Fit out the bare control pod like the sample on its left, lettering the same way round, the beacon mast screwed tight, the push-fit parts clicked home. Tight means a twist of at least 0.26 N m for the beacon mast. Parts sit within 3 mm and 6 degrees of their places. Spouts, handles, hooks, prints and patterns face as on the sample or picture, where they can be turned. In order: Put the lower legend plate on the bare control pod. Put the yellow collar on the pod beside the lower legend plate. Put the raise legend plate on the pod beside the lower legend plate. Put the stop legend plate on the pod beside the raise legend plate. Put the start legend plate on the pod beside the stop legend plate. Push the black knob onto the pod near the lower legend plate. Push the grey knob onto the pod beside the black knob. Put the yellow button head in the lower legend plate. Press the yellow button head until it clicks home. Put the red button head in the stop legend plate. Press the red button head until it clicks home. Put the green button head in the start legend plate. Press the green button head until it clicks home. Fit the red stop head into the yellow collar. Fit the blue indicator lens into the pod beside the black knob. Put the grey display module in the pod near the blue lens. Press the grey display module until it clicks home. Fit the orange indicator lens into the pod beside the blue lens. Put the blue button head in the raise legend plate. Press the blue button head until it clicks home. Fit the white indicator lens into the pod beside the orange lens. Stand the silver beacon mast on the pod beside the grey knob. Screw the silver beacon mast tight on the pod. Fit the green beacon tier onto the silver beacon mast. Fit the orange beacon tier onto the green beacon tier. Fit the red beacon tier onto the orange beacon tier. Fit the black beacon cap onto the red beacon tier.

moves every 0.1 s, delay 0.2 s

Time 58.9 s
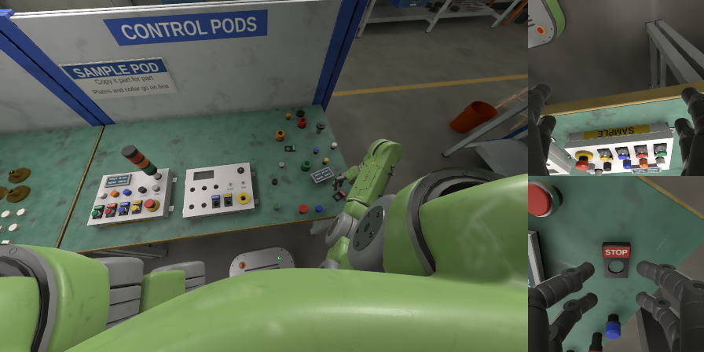C562 R588676328483598487559500420042t518471647i518529647m482529647r482471647e557617271 L355658239503595532400500510126t518574647i518426647m482426647r482574647e425622233 E490562

R501509500500501500500
R501516500500502500500
R502519500
R502518500501502499500
R501511500
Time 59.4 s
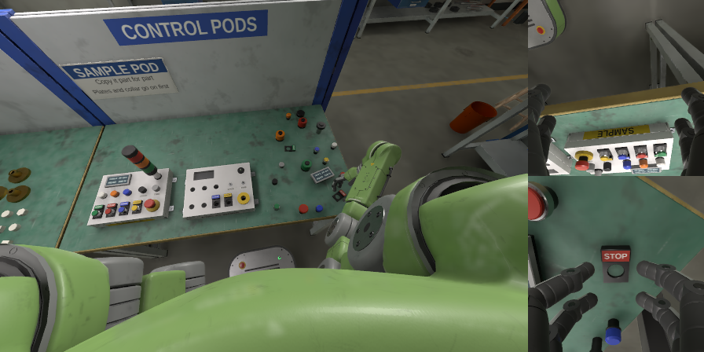C562 R588679328483598487559500419042t518471647i518529647m482529647r482471647e557619271 L355658239503595532400500510126t518574647i518426647m482426647r482574647e425622233 E490562

hold
R500500499500500500500
hold
hold
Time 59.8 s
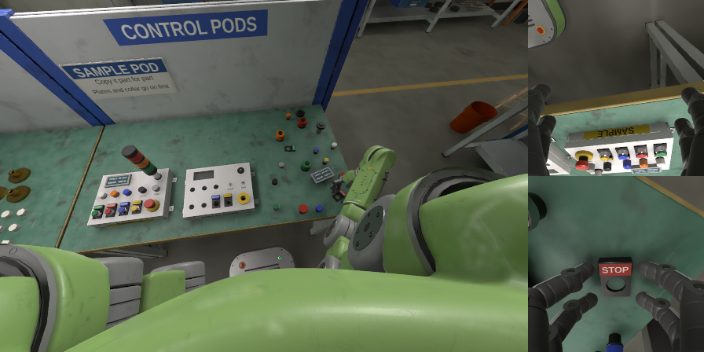C562 R588684328484598488557500418042t518471647i518529647m482529647r482471647e557621270 L355658239503595532400500510126t518574647i518426647m482426647r482574647e425622233 E490562

Rt500503500i500497500m500497500r500503500
Rt500508500i500491500m500492500r500509500
Rt500501500i500497500m500498500r500503500
Rt500505499i500492498m500492498r500508498
Rt500509497i500488496m500488496r500511496
Rt500511497i500486496m500487496r500513496
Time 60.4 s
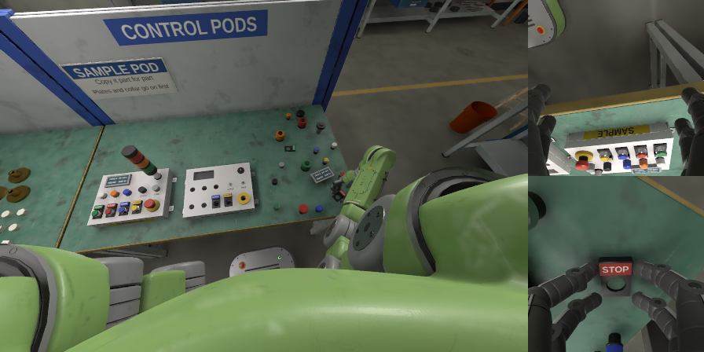C562 R588684328484598488557500418033t518476647i518524647m482524647r482477647e557621270 L355658239503595532400500510126t518574647i518426647m482426647r482574647e425622233 E490562

Ri500486496m500491498
Rr500505499
hold
Rt500510497
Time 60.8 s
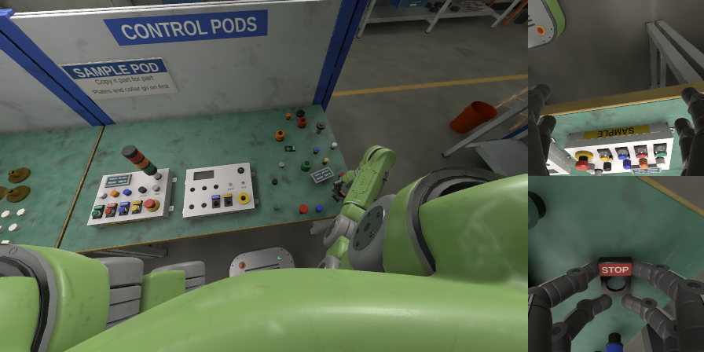C562 R588684328484598488557500418030t518477646i518523646m482512643r482489643e557621271 L355658239503595532400500510126t518574647i518426647m482426647r482574647e425622233 E490562

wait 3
R500497500
R496488502
R489478505
R472473512500498500500
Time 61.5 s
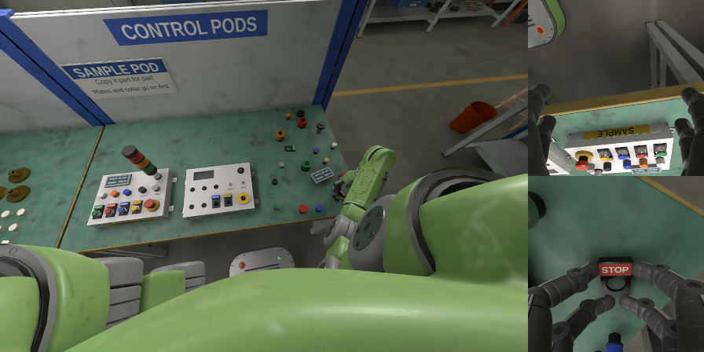C562 R588684328484598488557500418029t518477646i518523646m482510643r482491643e557621271 L355658239503595532400500510126t518574647i518426647m482426647r482574647e425622233 E490562

R455475519500495500500
R444482523500491500500
R439489523500488500500
R436493519501486500500
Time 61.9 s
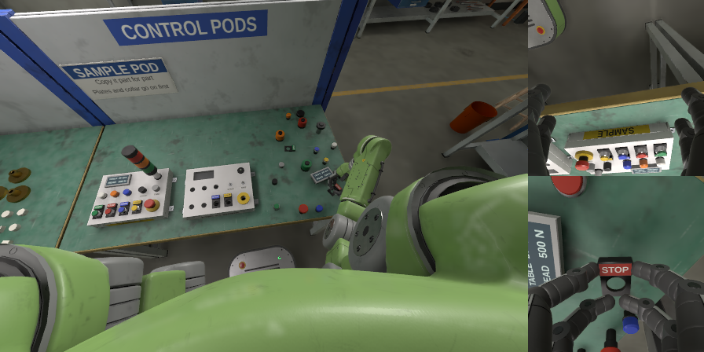C562 R577674333485598488560499420029t518477646i518523646m482510643r482491643e554618271 L355658239503595532400500510126t518574647i518426647m482426647r482574647e425622233 E490562

R434494513501484500500
R434494506502484500500
R434494501502484500500
R433494496501484500500
